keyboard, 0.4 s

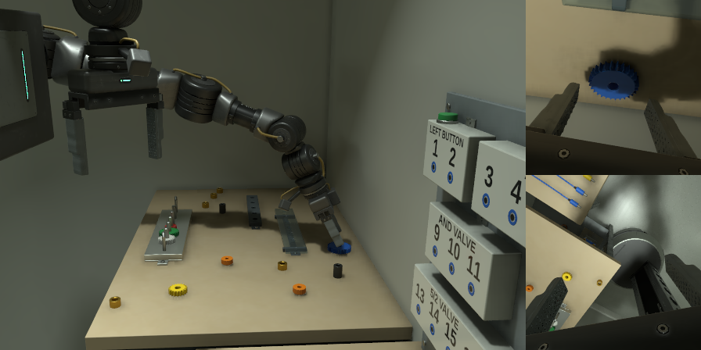R -198 161 670, 0 100 0, -64 0 -77, 110. L 188 476 1159, 45 89 -4, 8 1 100, 74. Base. Camera 517, 0 27 96, 100 0 0

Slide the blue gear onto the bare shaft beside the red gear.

L> d2 f4 s1
